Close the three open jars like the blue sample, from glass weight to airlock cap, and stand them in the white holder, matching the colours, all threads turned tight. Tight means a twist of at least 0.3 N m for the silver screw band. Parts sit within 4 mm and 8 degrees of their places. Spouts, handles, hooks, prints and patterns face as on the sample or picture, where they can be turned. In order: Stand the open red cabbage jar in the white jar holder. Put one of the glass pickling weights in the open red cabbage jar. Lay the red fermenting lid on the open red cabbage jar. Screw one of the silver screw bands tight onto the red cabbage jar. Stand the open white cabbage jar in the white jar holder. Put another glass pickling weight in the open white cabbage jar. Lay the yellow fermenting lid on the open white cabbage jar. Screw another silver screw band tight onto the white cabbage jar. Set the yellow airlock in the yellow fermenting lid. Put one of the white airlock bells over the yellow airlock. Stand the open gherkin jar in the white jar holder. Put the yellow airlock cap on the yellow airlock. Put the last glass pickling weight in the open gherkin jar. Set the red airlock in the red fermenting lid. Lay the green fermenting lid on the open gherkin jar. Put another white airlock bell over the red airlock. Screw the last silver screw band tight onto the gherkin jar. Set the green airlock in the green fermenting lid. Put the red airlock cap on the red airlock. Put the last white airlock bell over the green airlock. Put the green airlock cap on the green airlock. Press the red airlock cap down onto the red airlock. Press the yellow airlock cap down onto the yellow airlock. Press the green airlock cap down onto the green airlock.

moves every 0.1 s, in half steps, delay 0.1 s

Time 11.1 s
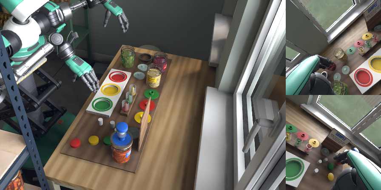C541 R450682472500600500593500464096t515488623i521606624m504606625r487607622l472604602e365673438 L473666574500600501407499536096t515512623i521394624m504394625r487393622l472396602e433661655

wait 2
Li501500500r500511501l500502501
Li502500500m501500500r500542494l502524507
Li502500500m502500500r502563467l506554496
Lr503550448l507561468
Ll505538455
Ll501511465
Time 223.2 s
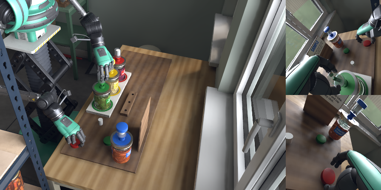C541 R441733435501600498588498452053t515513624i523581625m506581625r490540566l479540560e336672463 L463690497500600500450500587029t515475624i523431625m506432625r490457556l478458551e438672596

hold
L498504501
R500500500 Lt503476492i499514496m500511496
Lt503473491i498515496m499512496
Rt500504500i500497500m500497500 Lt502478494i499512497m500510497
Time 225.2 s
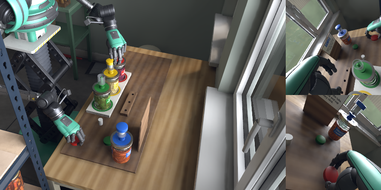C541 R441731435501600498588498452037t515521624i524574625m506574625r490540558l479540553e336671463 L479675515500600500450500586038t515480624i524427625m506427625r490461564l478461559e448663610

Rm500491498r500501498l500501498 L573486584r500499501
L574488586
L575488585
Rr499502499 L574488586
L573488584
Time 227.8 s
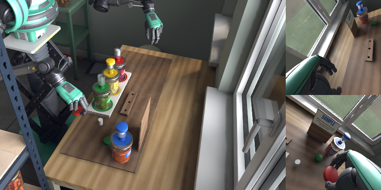C541 R445697447502600498590497456037t515521624i524574625m506574625r490543555l478542550e339666455 L521675564500600500450500586038t515480624i524427625m506427625r490460566l479461560e450656634

R530448600500492500500
R532460606502494499500
R534466610502494499500
R534474611502492499500
R534480611500492500500
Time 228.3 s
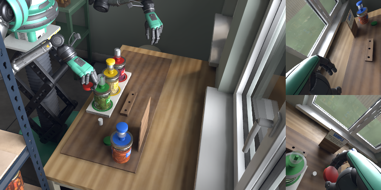C541 R453682475502600497592497461037t515521624i524574625m506574625r490543555l478542550e358667451 L521675564500600501450500586038t515480624i524427625m506427625r490460566l479461560e450656634

R535486613501494502500
R535490613501494502500
R533492614502492499500
R533494614502492499500
R533494614502492499500
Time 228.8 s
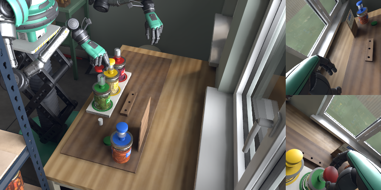C541 R462679503501600497594498466037t515521624i524574625m506574625r490543555l478542550e384674463 L521675564500600501450500586038t515480624i524427625m506427625r490460566l479461560e450656634

R533494614500494500500
R533494614500494500500
R533496614502494499500e568492573
R533498614502494499500e570472557
R533502612502494499500e574454542
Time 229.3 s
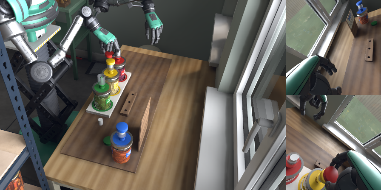C541 R470678529501600497596498471037t515521624i524574625m506574625r490543555l478542550e404675482 L521675564500600501450500586038t515480624i524427625m506427625r490460566l479461560e450656634

R531508604502494499500e569448534
R528520590502496499500e548466541
R517524560e521486534
R509526531
R502516510
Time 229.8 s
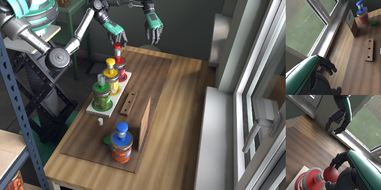C541 R478681555502600497597497475037t515521624i524574625m506574625r490543555l478542550e418666493 L521675564500600501450500586038t515480624i524427625m506427625r490460566l479461560e450656634

hold
hold
hold
R499506498
R499512498
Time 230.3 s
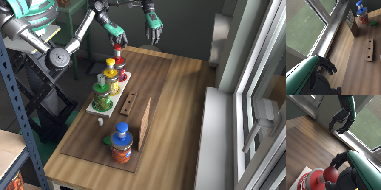C541 R478683557502600498597497475037t515521624i524574625m506574625r490543555l478542550e417667494 L521675564500600500450500586038t515480624i524427625m506427625r490460566l479461560e450656634

R497518499
R498520501
R500518500
R500514500
hold
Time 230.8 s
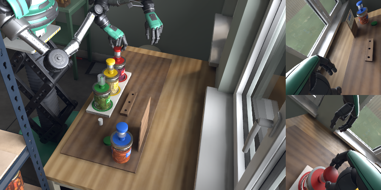C541 R478688557502600498597497475037t515521624i524574625m506574625r490543555l478542550e416668493 L521675564500600500450500586038t515480624i524427625m506427625r490460566l479461560e450656634

R500502500
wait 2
Rt500510498i499495499m501495499
R500500500t500501500i500500501m500499500
Rt500499500i500501500m500501500
R500498500t500499500i500501500m499502500
R500490500t500498500i500502500m500502500
R499478498t500498500i500503500m500503500
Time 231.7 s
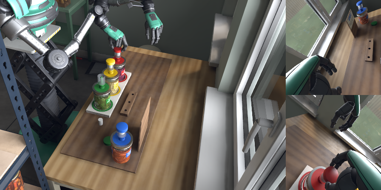C541 R478688557502600498597497475041t515519624i524575625m506576625r490543555l478542550e415669493 L521675564500600500450500586038t515480624i524427625m506427625r490460566l479461560e450656634

R496460486500496500500t500497500i500503500
R494448470500490500500t500497500i500501500m500501500r500498504l500499503e509482470
R492450440499480498500e503468425
R488460411498468501500r500498507l501498506e482468392
R485470393500456500500l501499503e452476377
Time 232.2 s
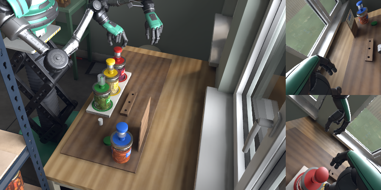C541 R477679551503600498598497482047t515516624i524578626m506578625r490541558l478541553e417665486 L521675564500600500450500586038t515480624i524427625m506427625r490460566l479461560e450656634

R484476390501448502500r500500502l501498503
R484482390500444500500r500500502l501499503
R484482390500442500500r500500502
R484484390500442500500
R484486390500440500500r500500502l500500501
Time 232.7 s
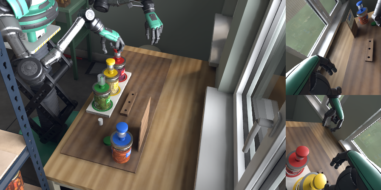C541 R474673527503600499598498521048t515515624i524578626m506578625r490541564l479539558e400659457 L521675564500600500450500587038t515480624i524427625m506427625r490460566l479461560e450656634

R485492389500440500500
R485498389500442500500
R484512391503442501500
R484526396503442501500
R485544402500440500500
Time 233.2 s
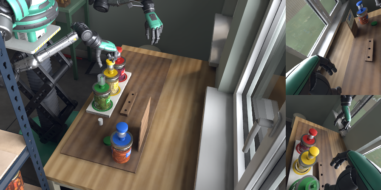C541 R469672496502600502571497570048t515515624i524578626m506578625r490540566l479539559e381649442 L521675564500600500450500586038t515480624i524427625m506427625r490460566l479461560e450656634

R486560410500440500500
R489578424500440500500
R491590439500440500500
R493600453498440501500
R495604463498440501500
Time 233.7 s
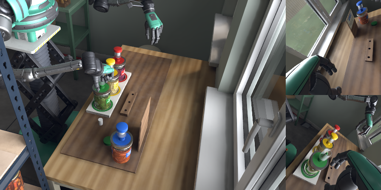C541 R466685476501600505532495595048t515515624i524578626m506578625r490540566l479539559e381651443 L521675564500600500450500586038t515480624i524427625m506427625r490460566l479461560e450656634

R497608473497444499500
R497608482499450498500
R497602488499460498500
R499590492498470501500
R500564496498482501500
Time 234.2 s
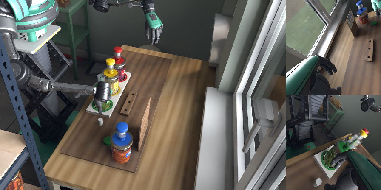C541 R464714468498600506481494598048t515515624i524578626m506578625r490540566l479539559e393658452 L521675564500600501450500586038t515480624i524427625m506427625r490460566l479461560e450656634

R499540498497490499500
R498518501
R498506501
hold
hold
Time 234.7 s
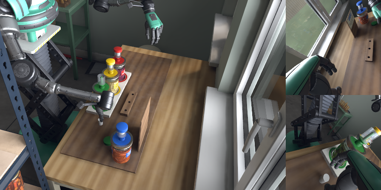C541 R464724467498600505472495596048t515515624i524578626m506578625r490540566l479539559e397660456 L521675564500600500450500586038t515480624i524427625m506427625r490460566l479461560e450656634

R502506499t500503500i500497500m500497500
R503512497t500505500i500494500m500495500
R502522499t500505500m500495500
R502528499t500504500i500495500m500495500
R500528500t500504500
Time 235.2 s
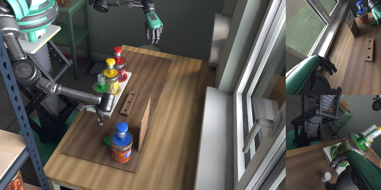C541 R464727467498600504473495596038t515520624i524572626m506573625r490540566l479539559e398660457 L521675564500600500450500586038t515480624i524427625m506427625r490460566l479461560e450656634

R500520500t500501500m500499500
Rt500508499i499495499m500496499r500500499l500501499
Rt500501500i500499500m500499500r500499500l500501500
Rt500508499i499496499m500496499r500500499l500500499
Rt500498500i500502500m501501500r500500501l500500501
